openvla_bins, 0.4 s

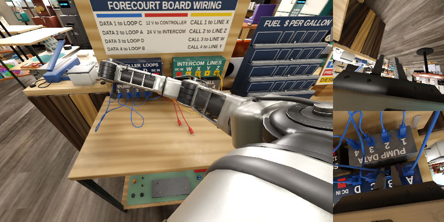R -210 -164 619, -7 -14 99, -100 6 -6, 15. L -512 156 169, -41 22 88, -77 44 -47, 27. Base. Head -40 43. Camera 472, 0 -73 -68

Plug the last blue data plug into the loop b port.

128 126 130 128 128 128 17 128 128 128 128 128 128 62 128 128 128 128 128
